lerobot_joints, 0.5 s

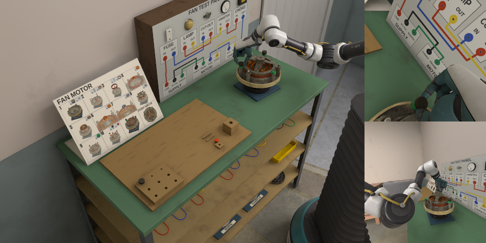R joints 23 44 102 27 -88 32, 507 -483 157, 1 0 -100, 89 -46 0, 6, tips 13 33 124, 15 64 125, 7 44 65, -10 40 59, -21 40 53. Torso joints 344. Base. Camera 834 936 1098, -2 -74 -67, -100 6 -4
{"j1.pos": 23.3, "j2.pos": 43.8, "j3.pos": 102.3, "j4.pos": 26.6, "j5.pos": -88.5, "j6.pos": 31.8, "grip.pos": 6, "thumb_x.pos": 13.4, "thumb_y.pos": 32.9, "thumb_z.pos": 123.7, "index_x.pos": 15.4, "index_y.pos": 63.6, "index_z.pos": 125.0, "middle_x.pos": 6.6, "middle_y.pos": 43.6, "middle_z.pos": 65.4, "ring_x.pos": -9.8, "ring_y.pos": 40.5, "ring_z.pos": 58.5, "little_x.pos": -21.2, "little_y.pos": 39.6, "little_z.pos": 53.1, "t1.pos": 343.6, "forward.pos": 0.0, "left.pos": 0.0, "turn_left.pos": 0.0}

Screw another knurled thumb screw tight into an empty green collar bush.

{"j1.pos": 35.2, "j2.pos": 25.6, "j3.pos": 90.4, "j4.pos": -10.4, "j5.pos": -105.5, "j6.pos": 54.5, "grip.pos": 0, "thumb_x.pos": 15.9, "thumb_y.pos": 48.2, "thumb_z.pos": 118.8, "index_x.pos": 17.5, "index_y.pos": 47.9, "index_z.pos": 119.9, "middle_x.pos": 6.7, "middle_y.pos": 44.6, "middle_z.pos": 62.6, "ring_x.pos": -9.7, "ring_y.pos": 41.8, "ring_z.pos": 56.6, "little_x.pos": -21.2, "little_y.pos": 40.6, "little_z.pos": 51.6, "t1.pos": 343.7, "forward.pos": 0.1, "left.pos": 0.0, "turn_left.pos": 0.0}
